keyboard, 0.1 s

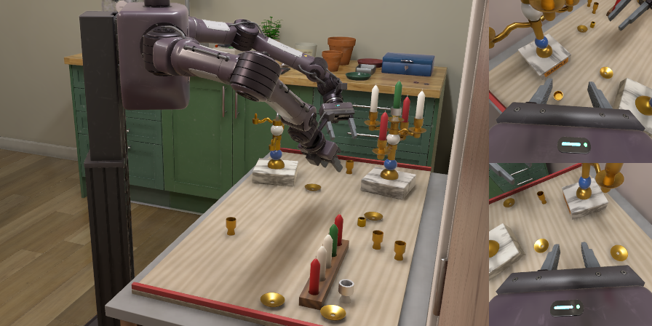R 267 589 1599, 49 70 51, 71 1 -70, 42. L 343 578 1864, 18 66 -73, -97 0 -24, 70. Base. Camera 729, 0 34 94, 100 -1 0

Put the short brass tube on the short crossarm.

B 4 -7 0.8
